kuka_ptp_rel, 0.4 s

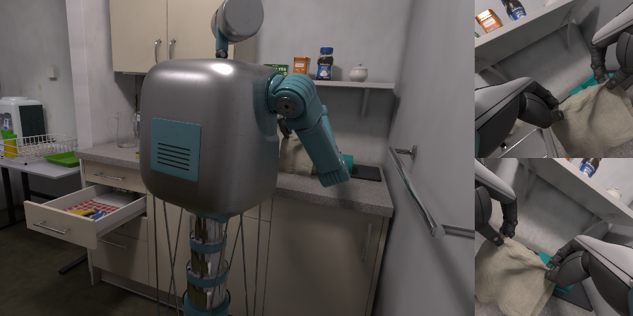R joints 36 18 -25 109 14 -70 34, 584 -131 477, 38 25 -89, 92 1 39, 0, tips 15 39 123, 21 53 125, 4 55 125. L joints 51 9 -51 99 1 -75 60, 581 -8 479, 39 -24 -89, -92 -2 -40, 0, tips 18 -41 124, 22 -55 126, 4 -54 125. Torso joints 400. Base. Camera -702 -543 706, 82 52 -25, 54 -84 5

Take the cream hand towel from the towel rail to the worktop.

R: PTP_REL {A1 -3.69, A2 0.90, A3 0.04, A4 3.35, A5 -1.27, A6 0.38, A7 0.82}
R: GRIP(0.5)
L: PTP_REL {A1 -2.29, A2 0.64, A3 -1.01, A4 2.88, A5 -1.51, A6 -1.45, A7 1.01}
